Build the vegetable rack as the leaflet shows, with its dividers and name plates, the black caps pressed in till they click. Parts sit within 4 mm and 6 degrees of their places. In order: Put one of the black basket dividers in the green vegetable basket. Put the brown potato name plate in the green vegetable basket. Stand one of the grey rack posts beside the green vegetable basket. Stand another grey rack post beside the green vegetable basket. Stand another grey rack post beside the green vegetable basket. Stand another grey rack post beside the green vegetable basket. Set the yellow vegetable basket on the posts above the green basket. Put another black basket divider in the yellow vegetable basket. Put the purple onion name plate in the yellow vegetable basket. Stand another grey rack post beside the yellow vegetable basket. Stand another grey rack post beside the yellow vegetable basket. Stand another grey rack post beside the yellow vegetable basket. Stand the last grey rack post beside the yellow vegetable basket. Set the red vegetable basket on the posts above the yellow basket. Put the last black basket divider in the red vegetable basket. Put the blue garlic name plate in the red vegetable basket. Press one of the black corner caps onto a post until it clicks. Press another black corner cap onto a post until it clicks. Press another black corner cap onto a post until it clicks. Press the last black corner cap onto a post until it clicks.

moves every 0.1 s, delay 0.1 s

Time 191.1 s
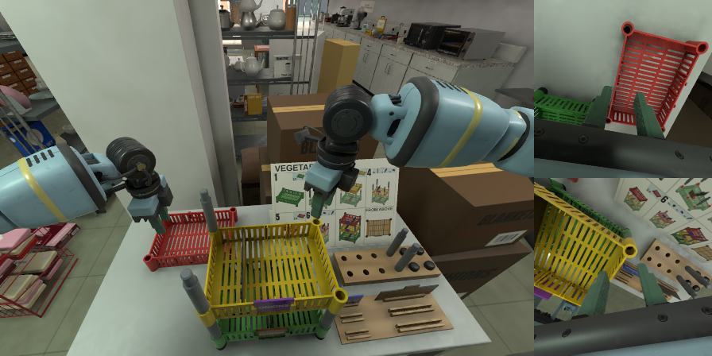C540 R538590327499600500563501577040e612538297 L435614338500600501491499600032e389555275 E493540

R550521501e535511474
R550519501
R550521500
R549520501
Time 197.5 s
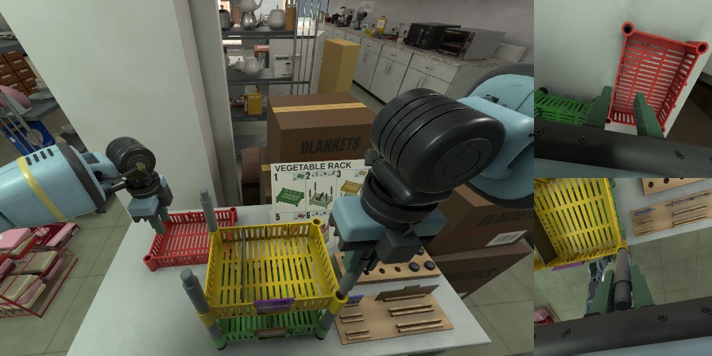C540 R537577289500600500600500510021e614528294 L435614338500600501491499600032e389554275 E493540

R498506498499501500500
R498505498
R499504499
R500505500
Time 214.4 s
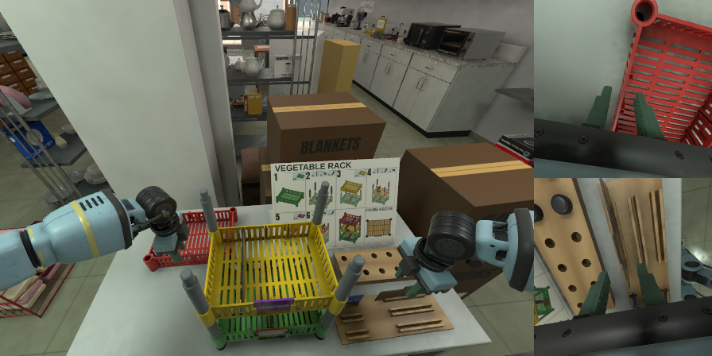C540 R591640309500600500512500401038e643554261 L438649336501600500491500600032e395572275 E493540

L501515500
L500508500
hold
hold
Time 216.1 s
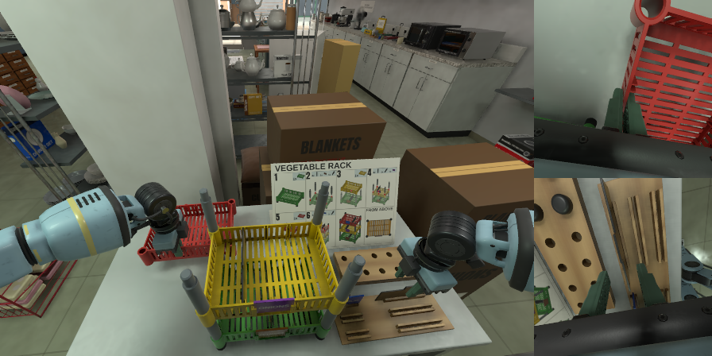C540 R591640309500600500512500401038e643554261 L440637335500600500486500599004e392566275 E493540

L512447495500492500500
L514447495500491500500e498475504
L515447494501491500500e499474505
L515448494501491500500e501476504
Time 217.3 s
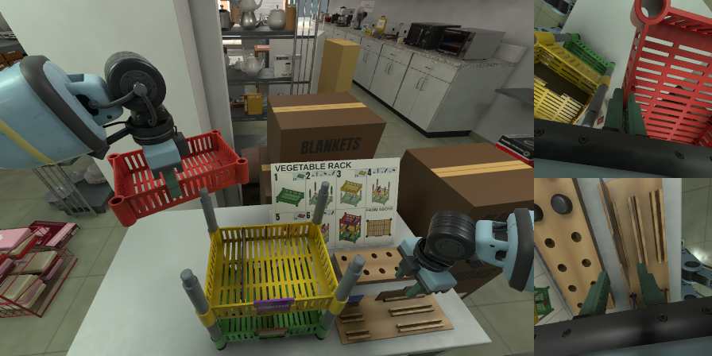C540 R591640309500600500512500401038e643554261 L457572329500600499447501585004e397536281 E493540

L514459497501490500500e513466499
L513471497501491500500e512474499
L517485497501488500500e512478499
L524494497501482501500e518482503
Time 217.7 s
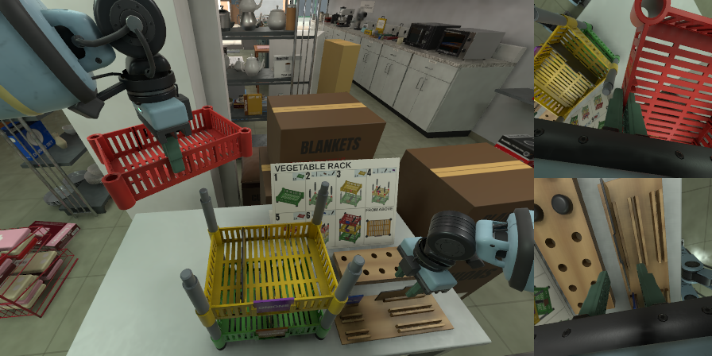C540 R591640309500600500512500401038e643553261 L463557327501600499434501575004e403521281 E493540

L531497497501477501500e521487505
L535501497501475501500e525492508
L535498499502474500500e526491507
L533499500502473500500e527492507
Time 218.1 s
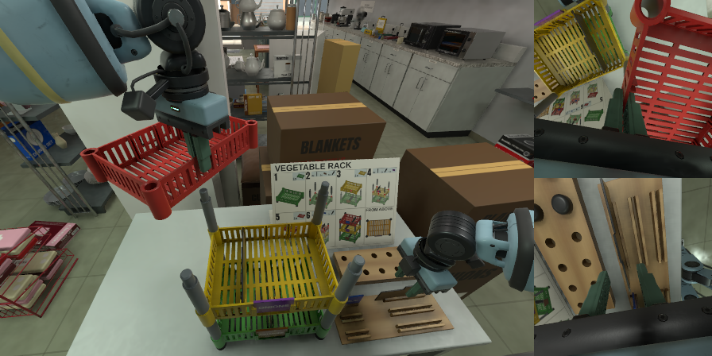C540 R591640309500600500512500401038e642554261 L477556326500600500412500548004e412516283 E493540

L531500502501473500500e528492506
L530499503501473500500
L528498504501473501500
L525501505501473501500
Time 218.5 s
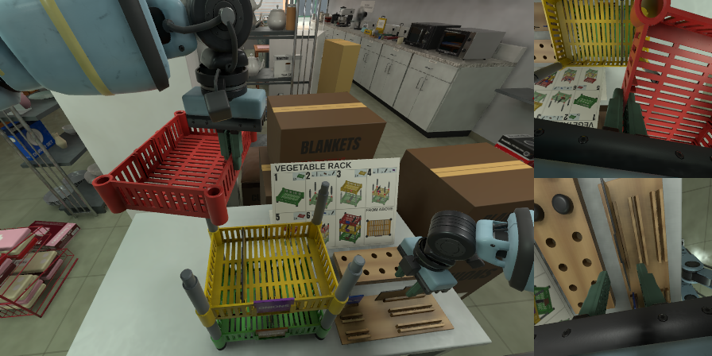C540 R591640309500600500512500401038e643554261 L490556327501600500400501509004e423512286 E493540

L524500505501473501500
L521499505500473501500
L519499506500473501500
L517499506501473501500
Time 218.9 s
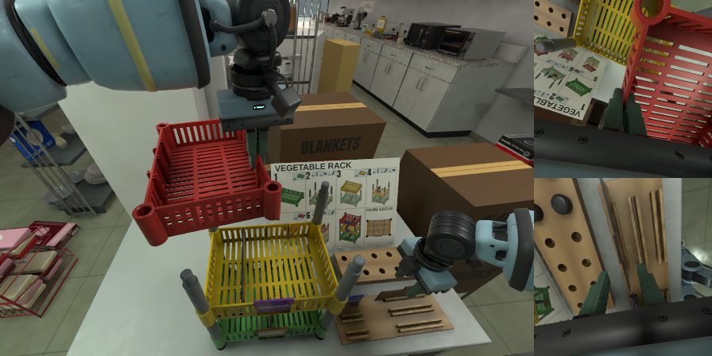C540 R591640309500600500512500401038e643554261 L501556329500600500407500463004e437511287 E493540

L515499505501473501500
L512500505500472501500
L510500505500472500500
L508501503500473501500
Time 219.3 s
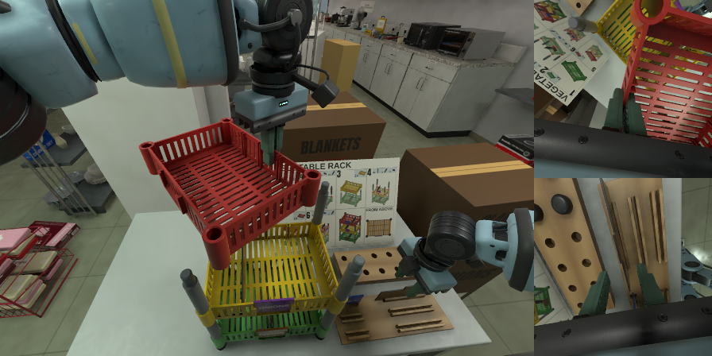C540 R591640309500600500512500401038e642554261 L507557332500600500430500428004e444510287 E493540

L506501501500474501500
L505500500500474501500
L502500499500474501500
L501501498499474501500
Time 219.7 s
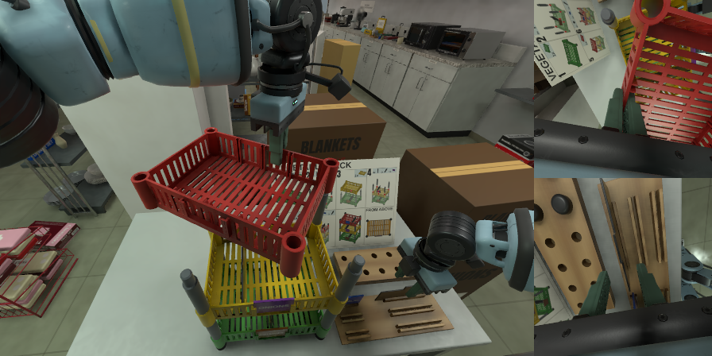C540 R591640309500600500512500401038e642554261 L509557332500600500460500409004e446509286 E493540

L501503496499474500500
L500505494500474501500
L498508493500478501500
L498511494499484500500
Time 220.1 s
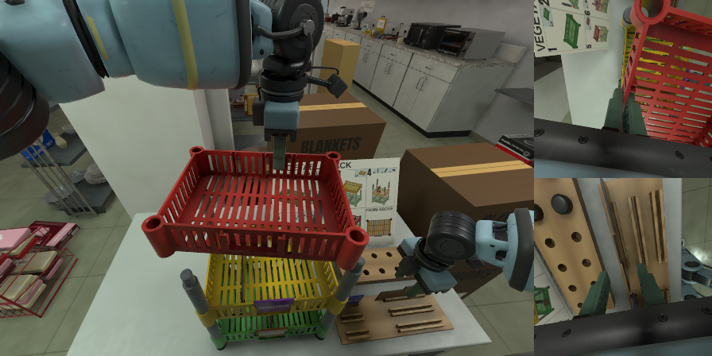C540 R591640309500600500512500401038e643554261 L509559330500600501498501400004e446508286 E493540

L499510497499491500500
L500505499
L500500499
L500499499499500500500
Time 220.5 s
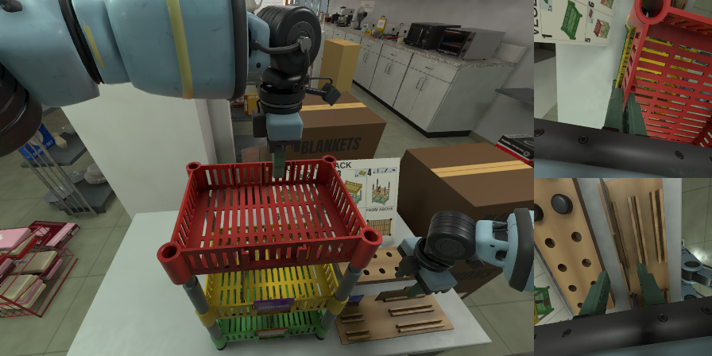C540 R591640309500600500512500401038e642554261 L509563329500600500509500400004e444508286 E493540

hold
L501499500
L502497501
L504496502499500500500
hold
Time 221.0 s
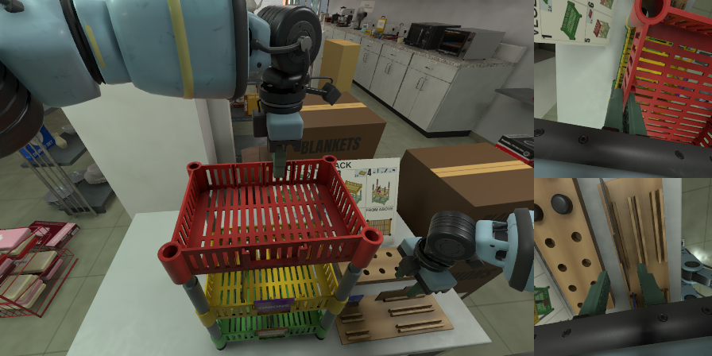C540 R591640309500600500512500401038e643554261 L510562330500600500509500400004e446508286 E493540

L501501500
L500503500
L500504500
L500504500
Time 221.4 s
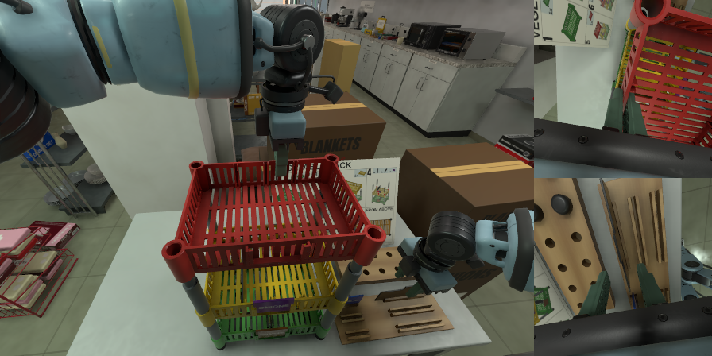C540 R591640309500600500512500401038e643554261 L510563330500600500509500400004e446509286 E493540

L500504500
L500504499
L500504499
L499504500
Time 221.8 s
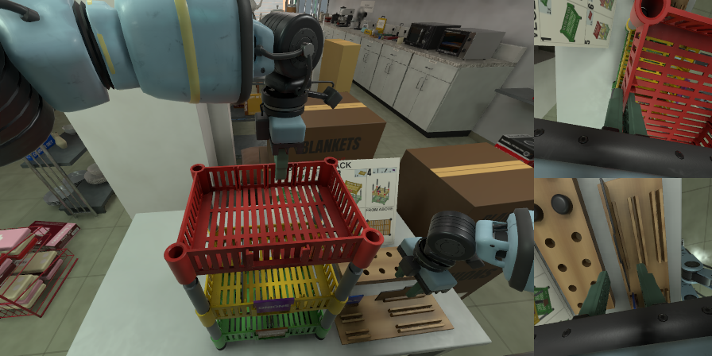C540 R591640309500600500512500401038e643554261 L510564330500600500509500400004e446509286 E493540

L499504500
L500505500
L500505499
L500504499
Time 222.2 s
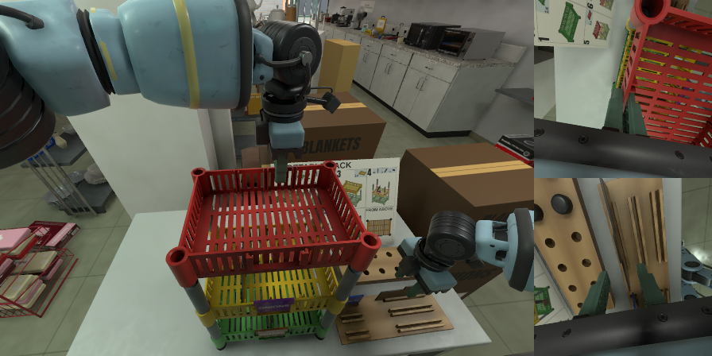C540 R591640309500600500512500401038e643554261 L510567330500600500509500400004e445510287 E493540

L500504500
L500504500
L500504499
L500504499
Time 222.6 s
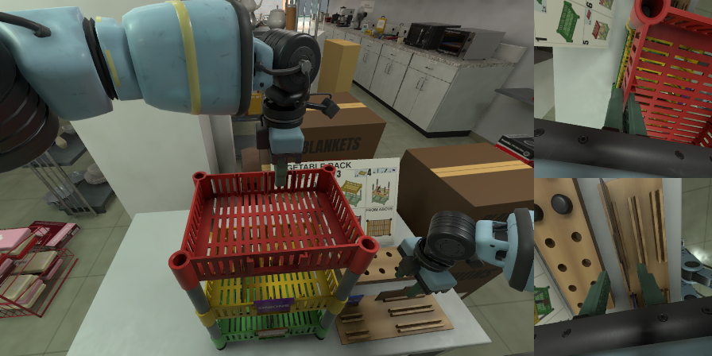C540 R591640309500600500512500401038e643554261 L510569330500600500509500400004e445511287 E493540

L500504500
L500504500
hold
L500500501
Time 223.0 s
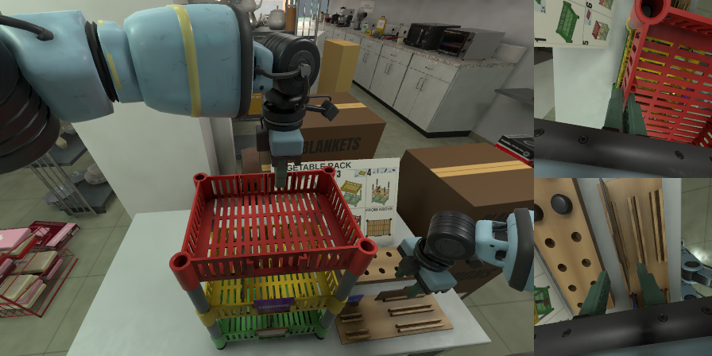C540 R591640309500600500512500401038e643554261 L510570330500600500509500400004e445511288 E493540

L500500500
hold
hold
hold
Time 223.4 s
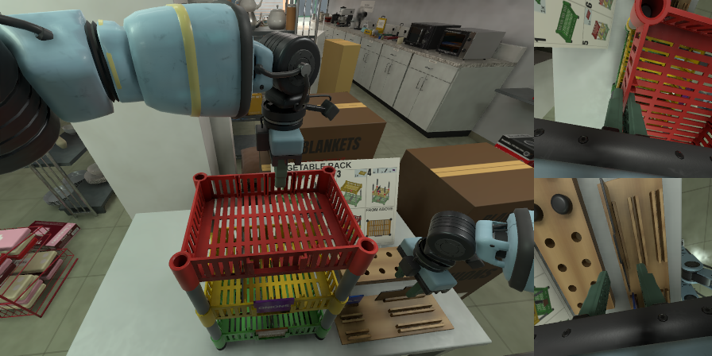C540 R591640309500600500512500401038e643554261 L510569330500600500509500400004e445511287 E493540

hold
R500508500500500500484
R500516500
R500524499
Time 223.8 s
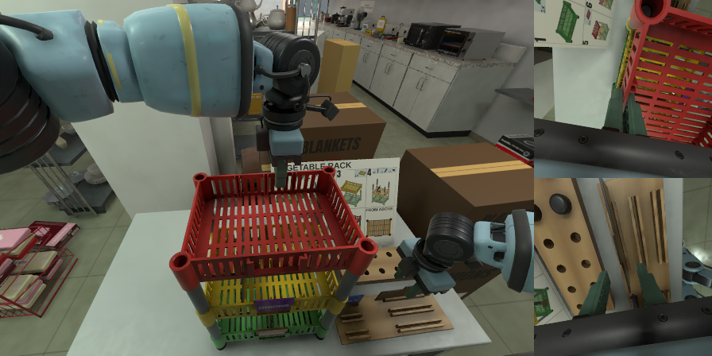C540 R591644309500600500512500401038e642555262 L510569330500600500509500400004e445511288 E493540

R500527500
R500524500
R500517500
R501509500
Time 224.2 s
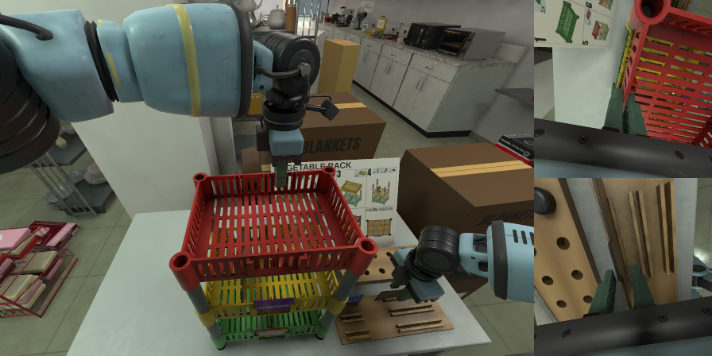C540 R591653309500600500512500401022e640558264 L510569330500600500509500400004e445511287 E493540

R500503500
hold
hold
R500500500500500500478 L500500499500500500540
L500500499500500500540
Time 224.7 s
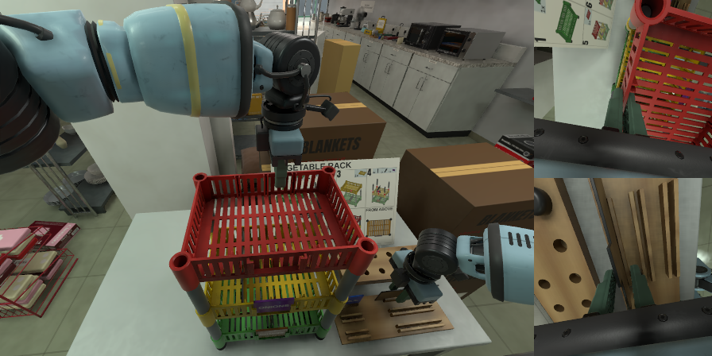C540 R591654309500600500512500401022e640559265 L510569330501600500509500400005e445511287 E493540

R500500500 L500500500499500500533
hold
hold
hold
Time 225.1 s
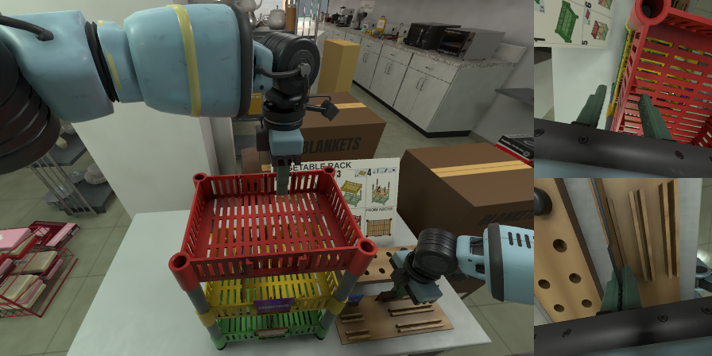C540 R591654309500600500512500401002e640559265 L510570330501600500509499400045e445511288 E493540

R500494500 L500494500
R500484500 L500484500
R498471500500499500500 L497473499
R494459498500496500500 L492468497
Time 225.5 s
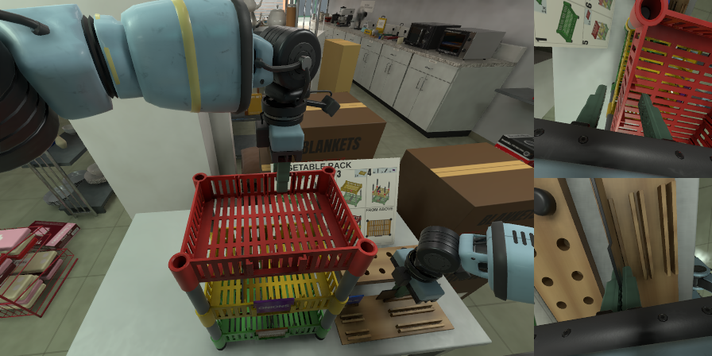C540 R591651309500600500512500401002e641557264 L510566330501600499509499400045e445510287 E493540

R489450498500493500500 L480471493
R485449498500491499500 L464481488
R482450498500490499500e500488502 L452491484
R480450498500489500500e499487505 L448497482
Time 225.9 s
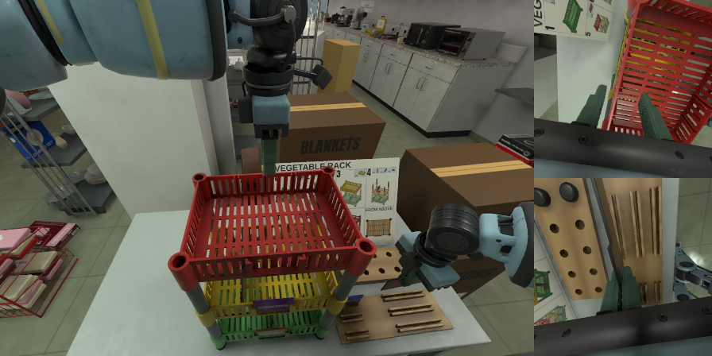C540 R585629308500600501523501403002e643551261 L499555326501600500509500400045e431503283 E493540

R480450498500488500500e497488508 L448501482
R481451498500487499500e496488511 L449503482
R480450498500487500500e495488512 L449502482
R479451498500488500500e492488515 L448506482
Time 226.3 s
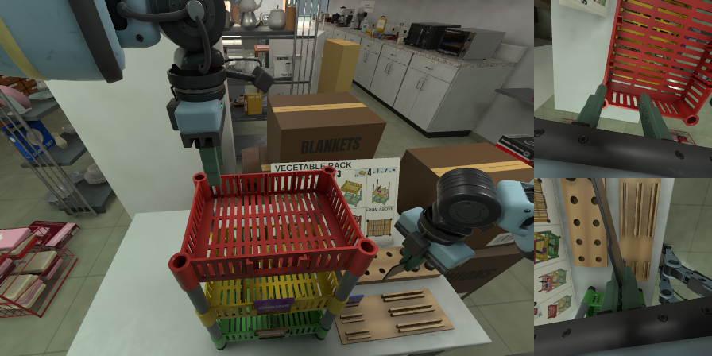C540 R577607307501600502540501408002e641545265 L477555318501600500509500400045e408502275 E493540

R479451498500488499500 L449507482
R479451498501487499500 L449510482
R478452497500487500500 L449513482
R477451498500486500500 L450513482
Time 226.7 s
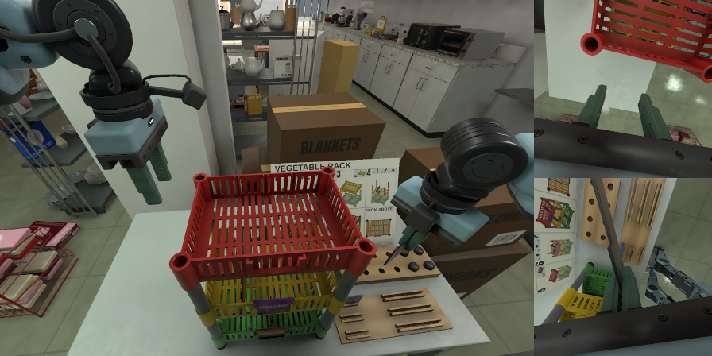C540 R569586307501600503557502418002e636540273 L454559311501600500509500400045e389507264 E493540

R477452498501486499500e482477522 L451513482
R477452498501486499500e480475521 L450514483e466518467
R476452497500485500500e478475520 L450514483e469518465
R475452497500484500500e477470517 L451513483e471519463
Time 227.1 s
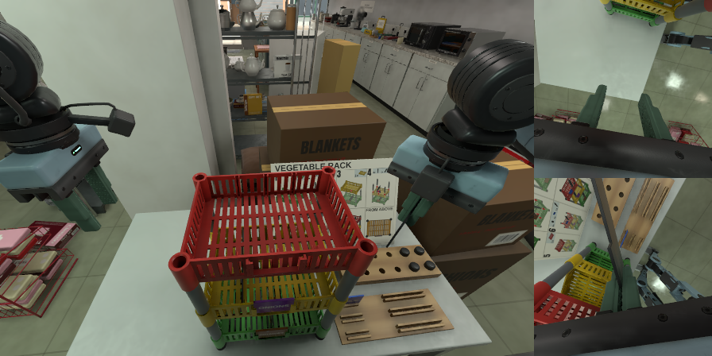C540 R560567306502600504571502429002e630532280 L435564304501600500509500400045e377512253 E493540

R474459497501484499500e477467513 L452516483
R472468498501484499500 L453518483
R472480498501483500500 L462520486
R473492498501483500500 L475520491
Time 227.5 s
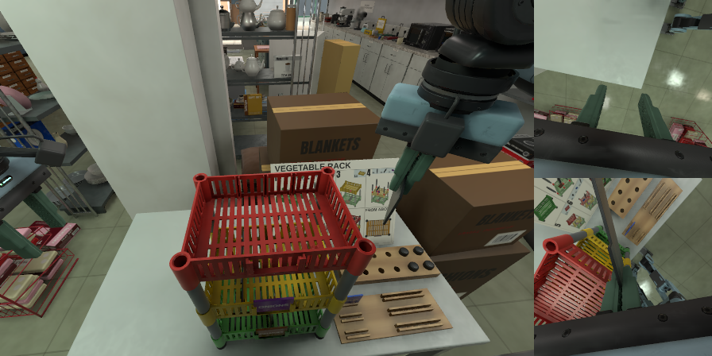C540 R547549305501600505587502451002e617519289 L412572297501600500509500400045e364525234 E493540

R473497498501483500500e480483507 L488514496e497508492
R472500498501482499500e479483507 Le498504497
R471499497501482499500
R470499498501482500500
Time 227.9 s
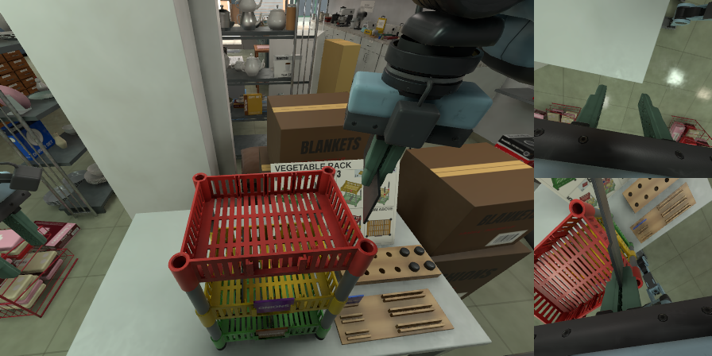C540 R537547304501600507596501472002e610513291 L407576294500600499509499400045e362527231 E493540

R470501498501482500500
R471504498501483500500
R476508498501486500500 L500500500
R484513499501490500500
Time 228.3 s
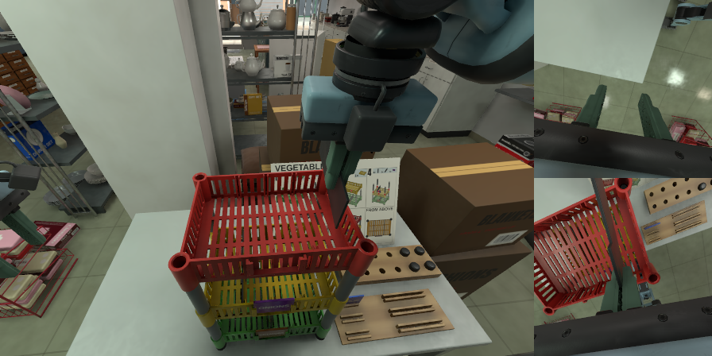C540 R524548303499600508600501499002e599512297 L407576294500600500509500400045e363527231 E493540

R492512499500494500500
R497507499
hold
hold
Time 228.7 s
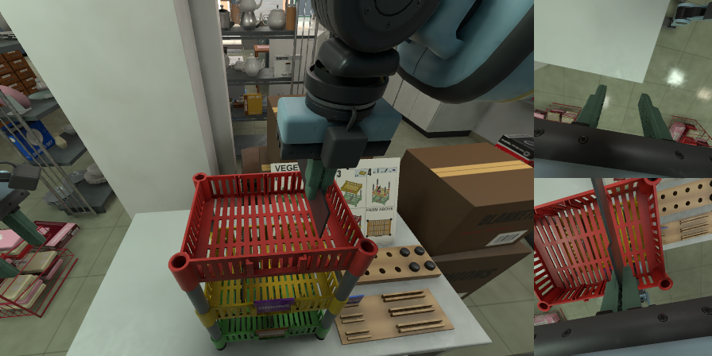C540 R519552302499600508600501509002e595514299 L407576294500600500509500400045e362527231 E493540

hold
R500501500
R499503499500500499500
R498505499
R498505498
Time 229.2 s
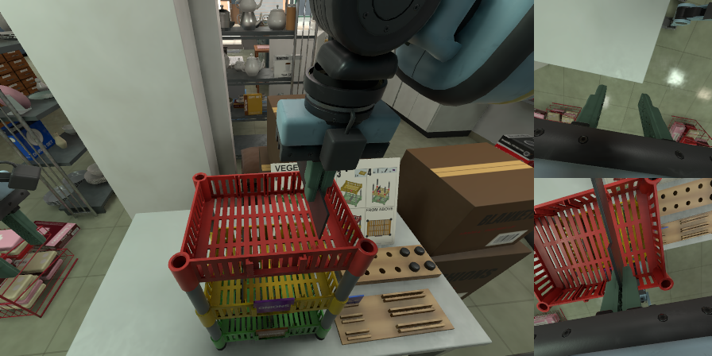C540 R519553302499600508600500509002e595514300 L407576294500600500509500400045e362527231 E493540

R498505498
R499505499
R500505500
R500505500
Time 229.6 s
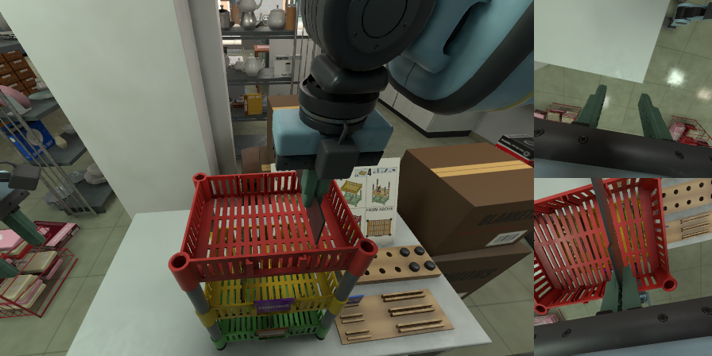C540 R518555301500600508600500509002e594515300 L407576294500600500509500400045e362527231 E493540

R500505500
R500504499
R500503497
R500503498499500499500
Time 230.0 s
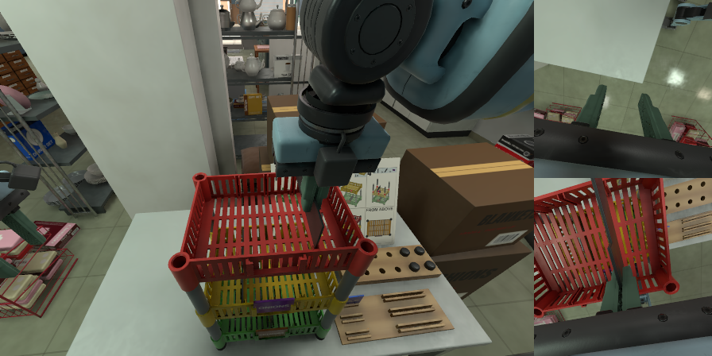C540 R518557301499600508600500509002e595516301 L407576294500600500509500400045e362527231 E493540

R500503499498500499500
R500504500497500500500
R500504501496500500500
R500504501496500500500
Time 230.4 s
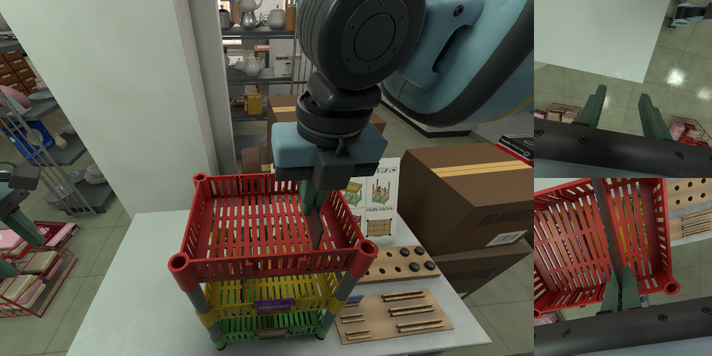C540 R518559300500600505600500509002e594517301 L407576294500600500509500400045e363527231 E493540

R500504501497500499500
R500504501497500499500
R500505501
R500506501499500500500
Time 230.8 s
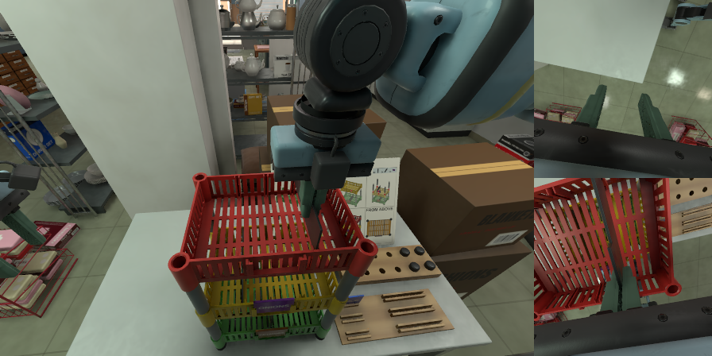C540 R518560301501600500600499509002e594519302 L407576294500600500509500400045e363527231 E493540

R500505501
R500505500
R500505500
R500505500e502499499
